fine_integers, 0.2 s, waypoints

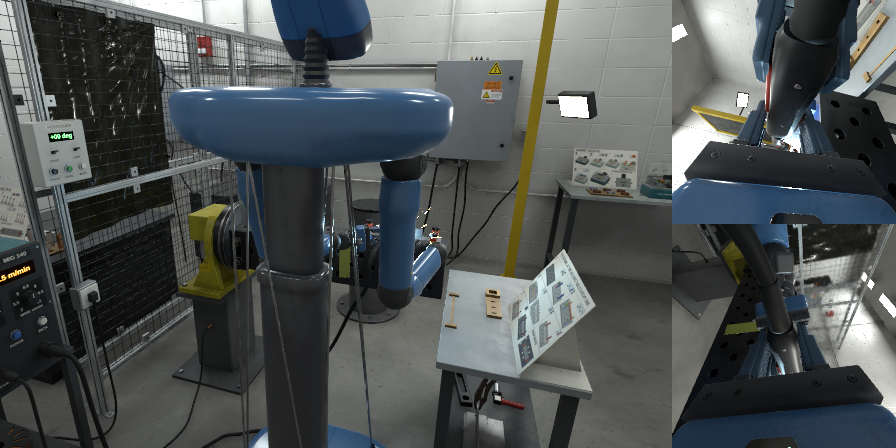R 476 -98 250, 40 91 -7, 0 8 100, 39. L 550 -101 249, 41 -91 8, 0 -9 -100, 46. Base. Camera -937 -372 791, 90 29 -31, 31 -95 1
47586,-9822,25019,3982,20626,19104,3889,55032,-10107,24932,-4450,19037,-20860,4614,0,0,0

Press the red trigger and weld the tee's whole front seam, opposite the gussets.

47467,-9984,25273,3926,20476,19265,2899,55003,-10291,24898,-4440,19037,-20794,3737,-38,-8,-4
